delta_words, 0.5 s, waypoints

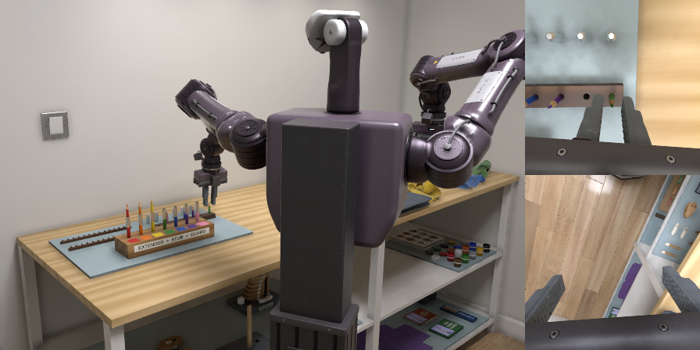R 486 343 1502, 0 100 0, -92 0 39, 110. L -188 553 1809, -8 99 13, 83 0 56, 20. Base. Camera 621, 0 24 97, 100 0 0

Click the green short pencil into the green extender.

R right 0 tipaway 0 L down 26 near 1 cw 1 B499500500
